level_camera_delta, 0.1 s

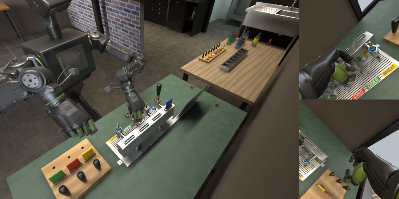R -212 453 310, 1 100 0, 86 -1 -51, 15, tips 17 26 106, 17 68 108, 6 43 74, -10 41 66, -22 39 59. L -64 622 523, -1 100 0, -59 -1 81, 48, tips 15 -15 124, 23 -78 126, 6 -79 125, -10 -40 66, -22 -39 58. Base. Camera 1590, 2 69 73, 100 -3 0

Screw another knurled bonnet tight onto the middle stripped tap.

R500500500500500500501t501500501i500500500m500500499r500500500l500500500 L499501499501444500490t500495500i500506499m500503500r500500500l501500501
